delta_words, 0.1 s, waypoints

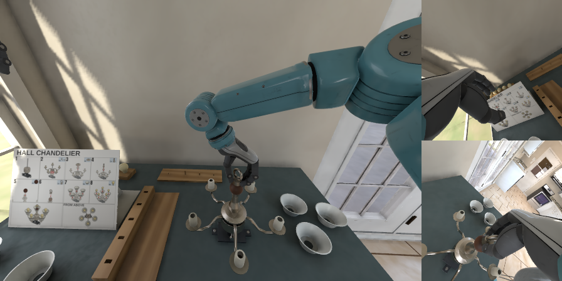R 77 285 309, -7 100 1, 100 7 -3, 17, tips 15 30 124, 21 63 125, 3 61 125. L -406 -2 274, 0 100 0, 18 0 -98, 50, tips 15 -14 125, 21 -79 125, 4 -80 126. Base. Head -11 27. Camera 547, 0 46 89, 100 0 0

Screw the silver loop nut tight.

R right 1 up 1 away 1 tipaway 0 close 13t500500500i500500500m501500500 L right 1 tipaway 0 open 1t500500500i500501501m500500500 B501500500 E496500
